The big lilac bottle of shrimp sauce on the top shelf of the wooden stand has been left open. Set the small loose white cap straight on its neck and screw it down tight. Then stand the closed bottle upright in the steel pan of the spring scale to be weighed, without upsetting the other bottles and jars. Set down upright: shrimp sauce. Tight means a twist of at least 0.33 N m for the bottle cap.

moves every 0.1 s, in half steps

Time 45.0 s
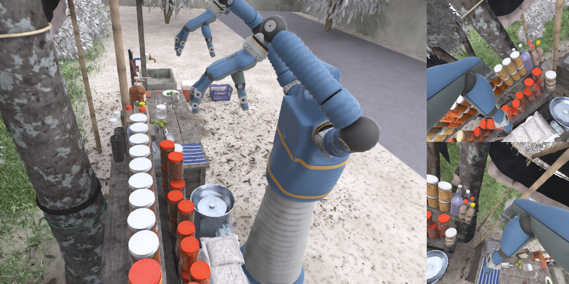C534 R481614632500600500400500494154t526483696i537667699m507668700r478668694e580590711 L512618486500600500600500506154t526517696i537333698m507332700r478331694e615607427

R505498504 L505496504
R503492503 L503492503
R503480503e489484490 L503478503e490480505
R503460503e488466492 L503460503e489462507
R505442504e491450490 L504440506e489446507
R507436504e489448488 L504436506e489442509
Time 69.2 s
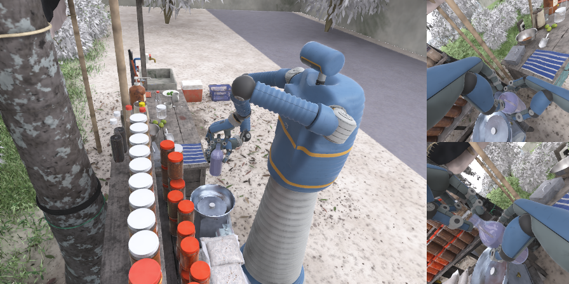C534 R522788630472526407404500529078t523520698i536623699m507625699r478625694e574689742 L521759628499600500598500480039t526460698i542396700m511395700r481432594e542621537

Rr501494499 Lt500498500r500501509
Lr500502507
L503488497t500506500i500491500m500491500r500502506
L503474497t500508500
L504452495e505478487
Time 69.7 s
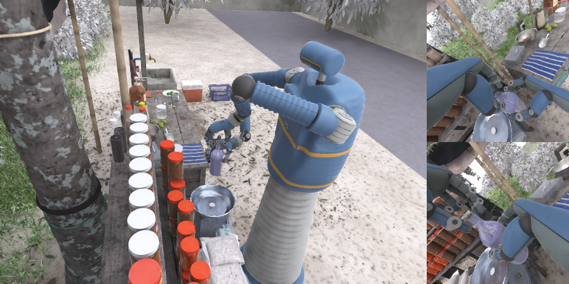C534 R521788630472526407404500529078t524520698i536623699m507625699r478624694e574689742 L521758628500600500598500480054t526465698i541386700m511385699r482435605e542620536

L503432492r500500501e508464477
Rt507532496r500494499 L502428469
L499438430
L495464392501498498500
L491492372501496498500e497486398
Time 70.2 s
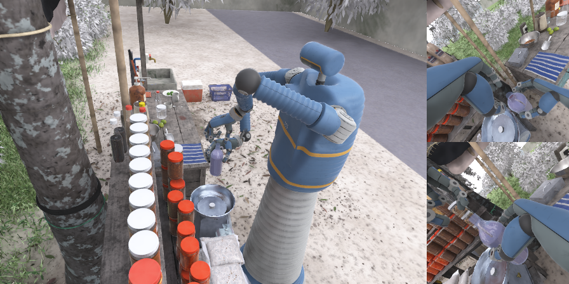C534 R522788630472526407404500528078t525520698i536623699m507625699r478623694e574690742 L521745619499600500598501480058t526467698i541384700m512383699r481435606e544610524

L490522368499494497500e493508404
L491546372499490497500e489528416
L493566384499488497500e485546432
L495582397498488499500e482560447
L498596408496488499500e479574461
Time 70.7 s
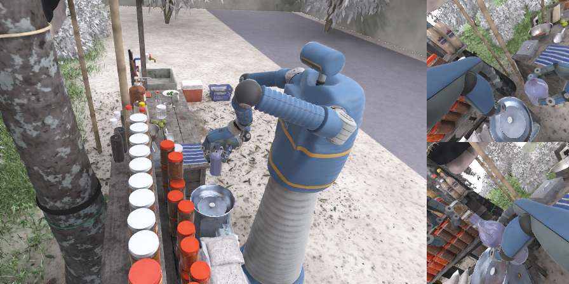C534 R521788630472526407404500529078t525520698i536623699m507624699r478623694e574689742 L518755592500600501599500486058t526467698i541384700m511383699r481435606e542615504

L498604419496488499500e478584471
L497610427498486499500e479592476
L499614436499486502500e480598485
L500620445499486502500e482606496
L501622454499488502500e485608499
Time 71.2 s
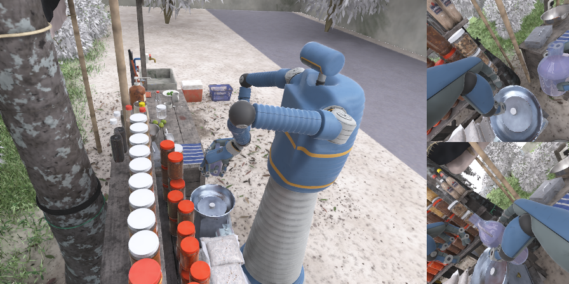C534 R522788630472526407404500529078t525520698i536623699m507624699r478623694e575689742 L517781576500600501600500496058t526467698i541384700m511383699r481435606e537636498

L502624465497488501500e489612509
Re496496499 L502626475499488502500e492616516
L501622485499490502500e497612520
L503614491499492502500e502606526
L503596497499494502500e505590523
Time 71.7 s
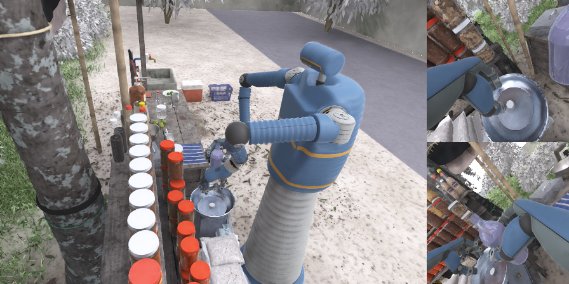C534 R521788630472526408404500529078t526520698i536623699m507624699r478623694e575689742 L516809571501600500600499504058t526467698i541384700m511383699r481435606e536660500

L504578499
L503558499501498503500
L503540499
L503524499
hold
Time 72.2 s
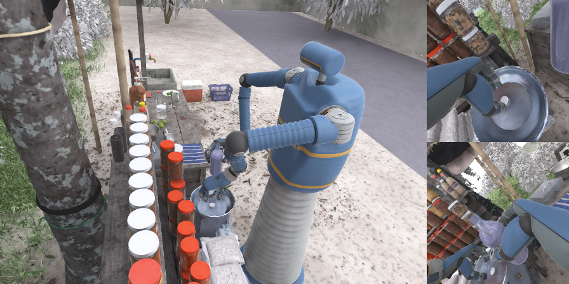C534 R522788630472526407404500529078t526520698i536623699m507624699r478623694e574689742 L516823571501600500600499506058t526467698i541384700m511383699r481435606e537672503

hold
hold
L503510499t500495500i500504500m500504500
L504524499t500494500i500505500m500505500
L507540498i500505500m500505500
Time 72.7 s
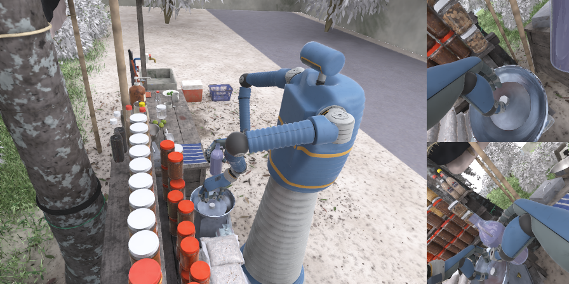C534 R522788630472526407404500529078t526520698i536623699m507624699r478623694e574689742 L516825571500600500600500506053t526465698i541386700m511385699r481435606e538674504

L507546498t501500500i500501500m499500500
L505544498t501493499i500503499m499503499r500500498
L505536498t500498500i500502500m500502500r500500501
L503524499t500495499i500503499m500503499r500500499
L503516499t499502501i500500501m500501501r500500501
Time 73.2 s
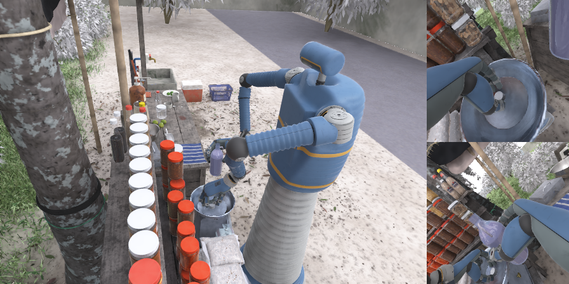C534 R521788630472526407404500529078t526520698i536623699m507624699r478623694e574689742 L517835571500600500600500506041t527458697i541391699m511390699r482435606e539682506

Lt500495500i500502500m500502500r500500498
Lt500502500i500499500m500499500r500500501
Lt500502500i500499500m500499500
Lt500497500i500503500m500504500
Lt500496500m500504500
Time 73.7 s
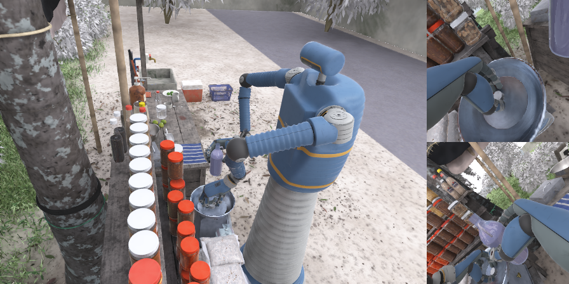C534 R522788630472526407404500529078t526520698i536623699m507624699r478623694e574689742 L517836571500600500600500506040t527458698i541392700m511391699r481435607e540683506

Lt500496500i500504500m500504500
Lt500497500i500504500m500504500
Lt500497500i500504500m500504500
Lt500502500i500504500m500499500
Li500504500m500499500
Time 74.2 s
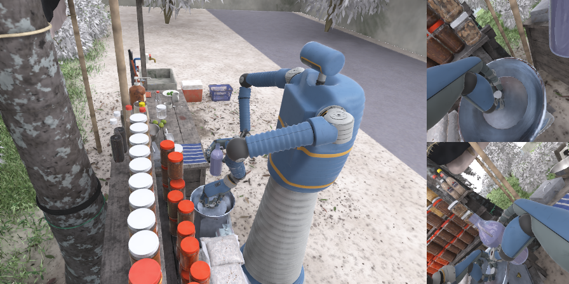C534 R522788630472526407404500529078t526520698i536623699m507624699r478623694e574689742 L517836571500600500600500506031t527454698i541399699m511396700r481435607e540683506

Li500504500
Li500504500
Li500504500
Li500501500
Lt501490498i500503499m500504499r500500498
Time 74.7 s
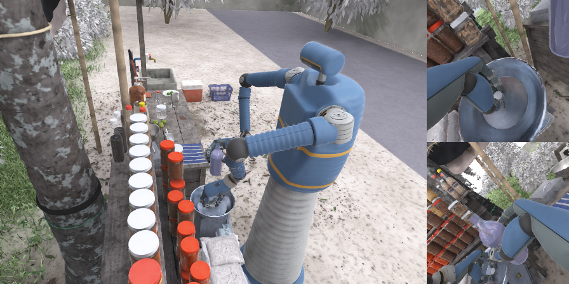C534 R522788630472526407404500529078t526520698i536623699m507624699r478623694e574689742 L517836571500600500600500506031t526456698i542404700m511395700r481435607e540683506

Lt501483496i499506497m500507497r500500495
Li499506498
Lt501484496i498508497m500507497r500500495
Lt502481495i498510497m500508497r500500495
Lt502480495i498511497m500509497r500499495
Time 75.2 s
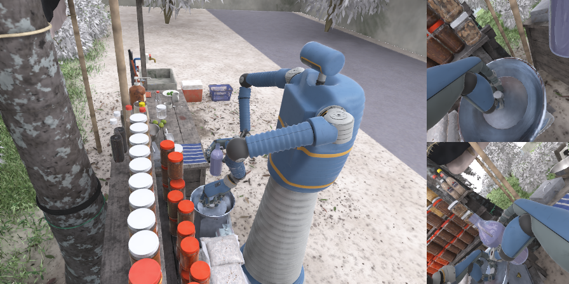C534 R522788630472526407404500529078t526520698i536623699m507624699r478623694e574689742 L517836571500600500600500506025t526452697i541404699m511397698r482435599e540683506

Lt502479495i498511497m499510497r500499496
Lr500499496
Lr500499496
L503494497
L503484497i498512496r500498497e498494493
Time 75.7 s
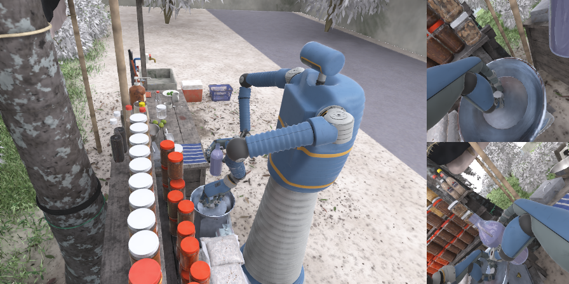C534 R522788630472526407404500529078t526520698i536623699m507624699r478623694e574689742 L517836571500600500600500506025t526451698i541404699m510398699r481433593e540683506

L503468497
L503446499
L503424499
L502402501500492500500t503476493i498513496m500511496r500499499
L503386499500484500500t503473491i498515495m500513495e486420491
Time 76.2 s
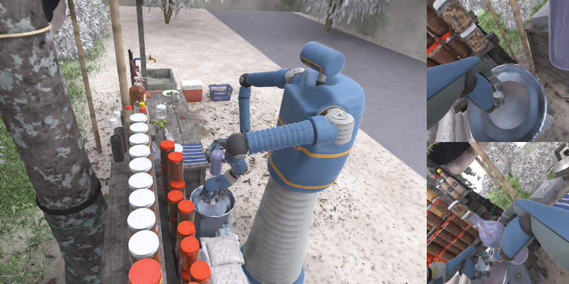C534 R521788630472526407404500529078t526520698i536623699m507624699r478623694e574689742 L517824571499600501600501507024t526451698i541404699m510398699r481431590e538674503

L504376501498472499500t504470489i498516494m500514494e489426494
L505374504498464499500t504470490
L508376509499458497500
L509376510499456497500
L510376514499456497500
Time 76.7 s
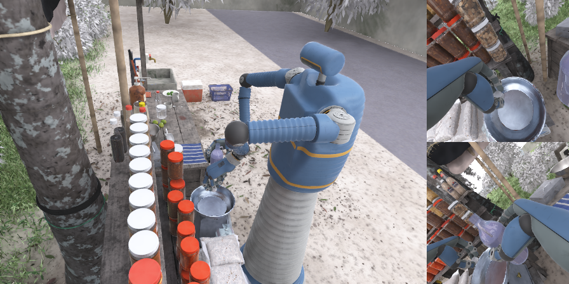C534 R522788630472526407404500528078t526520698i536623699m507624699r478623694e574689742 L518796573499600501594501534024t526451697i542405699m511398699r481431590e536658503

R503492497e498498499 L512374515499454497500e497446522
R502492488 L513376517499454497500e499454521
R504492476 L514376520499454497500
R504492459 L516378522498454499500
R504492446 L517378525498454499500
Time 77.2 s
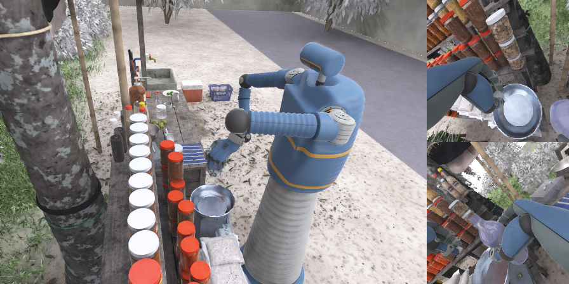C534 R522788627472526407404500529078t526520698i536623699m507624699r478623694e573691741 L520769577499600501575500566024t526451697i542405699m511398699r481431590e535645507

R504492434 L517388525497454497500
R504494421t507532495 L517398525499454497500e506434555
R505492405 L516416520499454497500e512420570
R505492394 L512430519498454499500e515420568
R507494393 L510450514499454497500e517434563
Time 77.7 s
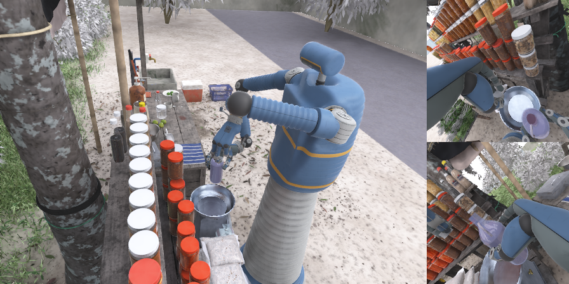C534 R522788608472526407404500529077t527521698i536623699m507624699r478623693e566698731 L523748582499600500547501588024t526451697i542405699m511398699r481431590e537630518

R505492398 L508464509501454498500e513458549
R506492409 L505478504501454498500
R506492420 L504488501500454500500
R503492436t504531495e483520463 L503496499500456500500
R503492448 L503498499500456500500
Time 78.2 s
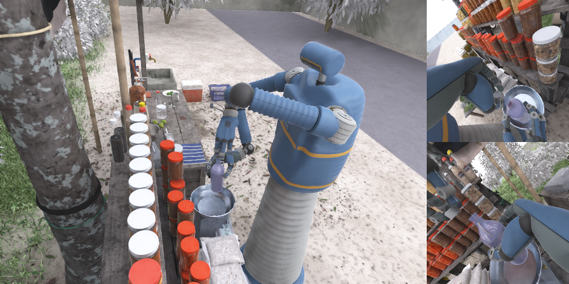C534 R522788590472526408404500529077t527521698i536623699m507624699r478623693e560706717 L524743583499600499515501599024t527451697i542405699m511398699r481431590e539626526

R504492463 L503498499500462500500
R507492475 L504498499500470500500
R503492486500500500500 L505498498500482500500
hold
hold
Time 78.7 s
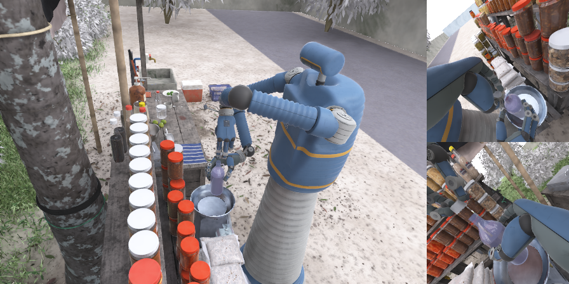C534 R522788583472526408404500529077t527521698i536623699m507624699r478623693e559708714 L524743584500600499490501600024t526451697i542405699m511398699r481431590e538628527

L503498497502502501500t504472491i496514495m500513495
Lt503479494i497511496m500510497
Lt503480494m500509497
hold
L499498496503500497500
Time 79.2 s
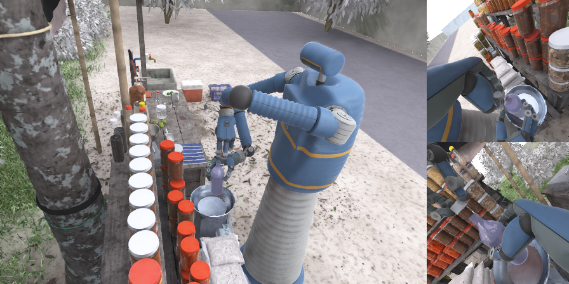C534 R522788583472526407404500529077t527521698i536623699m507624699r478623693e559708714 L524744583500600500491500600024t527451697i542405699m511398699r481431590e538628526

L494502492504500495500
Rt503531495 L491504489506500494500
L491506489507500492500
L491504489506498494500
L493504489506500494500
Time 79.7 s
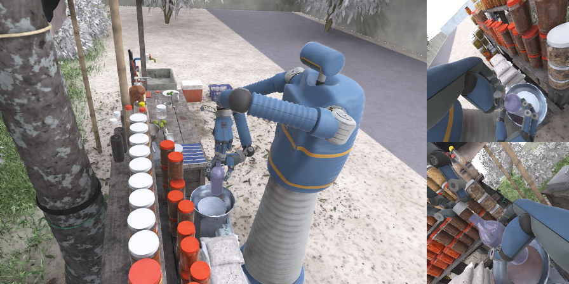C534 R522788583472526407404500529077t526521698i536623699m507625699r478623693e559708714 L522745582505600504491497599025t527451697i542405699m511398699r481431590e537630522

L492504491506500494500
R504492499 L492504491506500494500
L491504490506500494500
L492504491506500494500t503478494i498512496m500511496
L494506492506500494500t503480494m500510496
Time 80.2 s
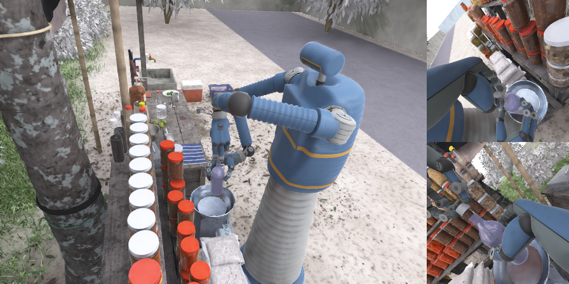C534 R522788583472526407404500529077t526521698i536623699m507625699r478623693e559708714 L519747581511599508490493599024t527451697i542405699m511398699r481431590e537632517

L498508493506500494500
L500510494506500494500
L499512496506500494500
L499512496507500492500
L501512496506500494500
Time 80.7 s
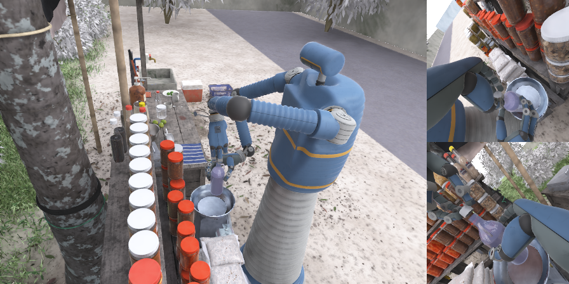C534 R522788583472526407404500529077t526521698i536623699m507625699r478623693e559708714 L519750580516598513490488599025t527452697i542405699m511398699r481431590e536636514

L501510496
L505508498
L508504501
L513502505
L513502505497500503500
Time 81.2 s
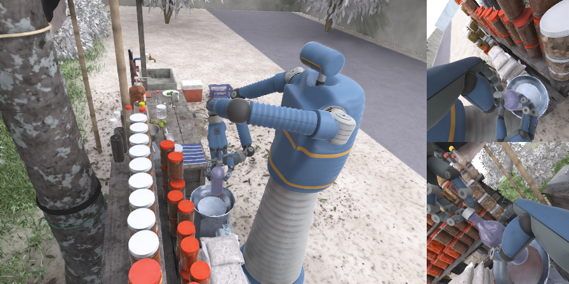C534 R522788583472526407404500529077t525521698i536623699m507625699r478623694e559708714 L519752581518597515489487599025t527452697i542405699m511398699r481431590e536637513

L511502504494500506500
L509504503489500513500
L511504504485500520500
L513508505483500524500t503477494
L513508505483500524500t503479494m499509497
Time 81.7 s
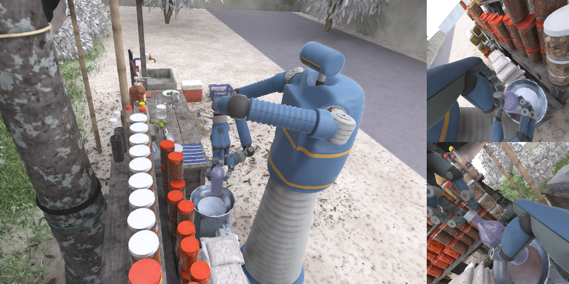C534 R522788583472526407404500529077t525521698i536623699m507625699r478623694e559708714 L520754582507600506490495599025t527452697i542405699m511398699r481431590e536636521

L508508503
L504510499494500506500
Lt503478494m500510497
Lt503479494m500509497
Lt503476493i497513496m500511496
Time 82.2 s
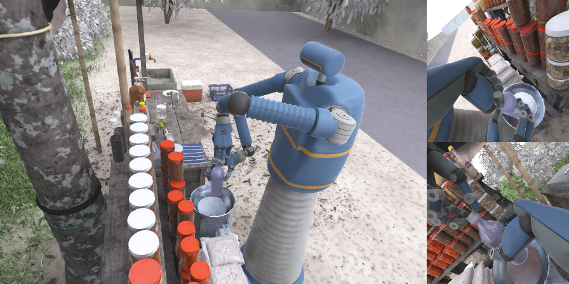C534 R522788583472526407404500529077t526521698i536624699m507625699r478623694e559708714 L520756582501600501491500600024t527452697i542405699m511398699r481431590e537636526

L505498498502500501500t503473491i497515495m500513495
Lt504469490i497516494m500514494
hold
Lt504470490
L503500499500516500500m499514495
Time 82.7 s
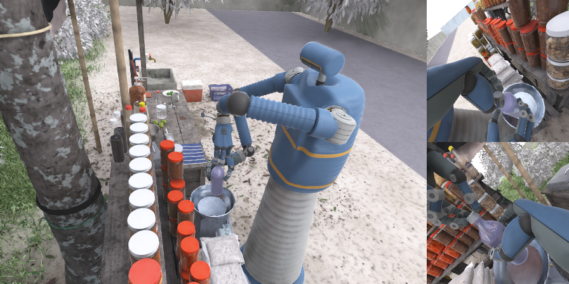C534 R522788583472526407404500529077t526521698i536624699m507625699r478623694e559708714 L521755582500600501491499600024t527451697i542405699m511398698r481431590e537636526

L503500499500536500500
L503500499502562501500
L504500499502582501500
L506500500501600503500
L506500502501610503500e506460464
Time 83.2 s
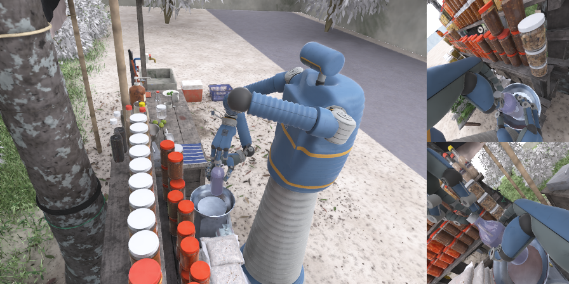C534 R522788583472526407404501529077t526521698i536624699m506625699r478623694e559708714 L521756582501600502539498592024t527451697i542405699m510398699r481431590e538629524

Rt503532496 L506498502501614503500
L504498499499614502500
L507500498499614502500
L507500498502614501500
L507498498502614501500e519466390
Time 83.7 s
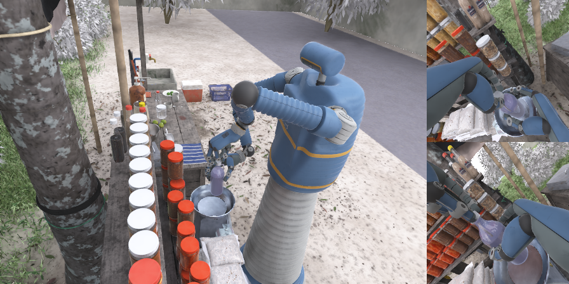C534 R522788583472526407404501529077t525521698i536624699m506625700r477623694e559708714 L521756583501600500597499525024t527451697i542405699m510398699r481431590e541617510

L508498496504614501500
L508498496504612501500
L506498494504610501500
L504498495504606501500e529482417
L502498494504602501500
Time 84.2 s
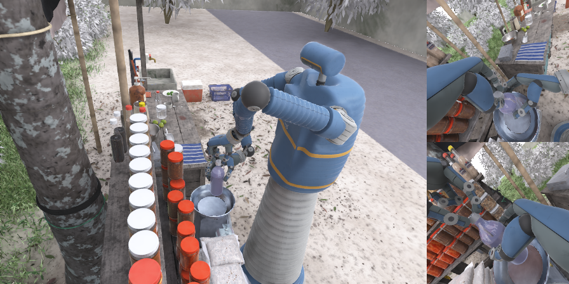C534 R522788583472526407404501529077t525521698i536624699m506625700r477624694e559708714 L523756583502600499585498447024t527451697i542405699m510399699r481431590e547608488

L502498494506600502500
L500498494506598502500
L500498494504598501500
L498498493502600501500
L498500493502604501500
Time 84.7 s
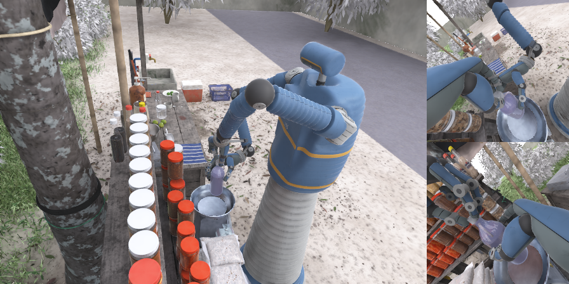C534 R522788583472525407404500529077t525521698i536624699m506625700r478624694e559708714 L523756582501600500512500401024t527451697i542405699m510399699r481431590e549605487

L498500493502608501500e467546554
L498500495502612501500
L497500497501612503500t502470490
L496500499501612503500
L496500499499610502500e469560610
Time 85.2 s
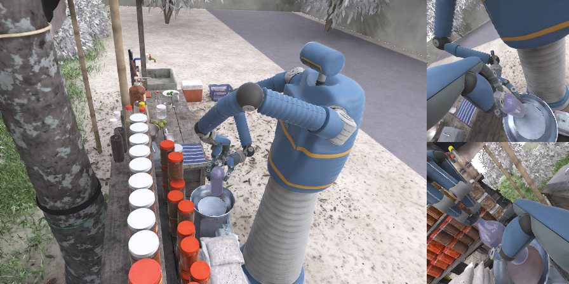C534 R522788583472526407404500529077t524521698i536624699m506625700r478624694e559708714 L523756581500600502430501429024t527451697i542405699m510398699r481431590e542615500

L498500499499604502500
L497500501497594501500
L499498502497582501500
L499498502497568501500
L499500502499556502500
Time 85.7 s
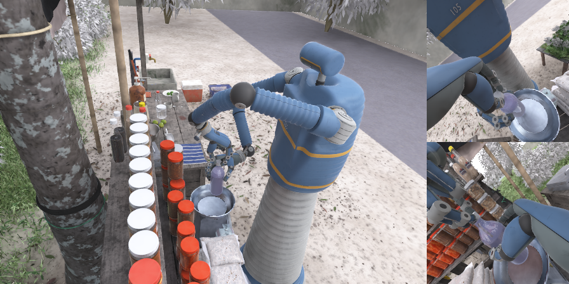C534 R522788583472526408404500529077t524521698i536624699m506625700r478624694e559708714 L522756581501600502400501493024t528451697i542405699m510399699r481431590e539622520

L499500502499544502500
L499500502499536502500
L501498503499530502500t498470490i497517494
L501498503499530502500
L501498503499530502500t494470490m500511495
